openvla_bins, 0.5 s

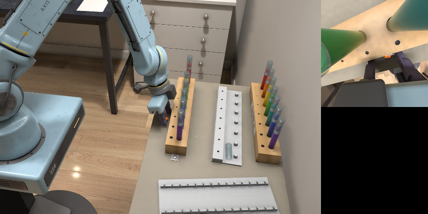R 25 15 982, 29 77 57, -30 64 -71, 44. Camera 684, 1 -74 -67

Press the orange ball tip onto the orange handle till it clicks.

123 116 120 128 128 128 121
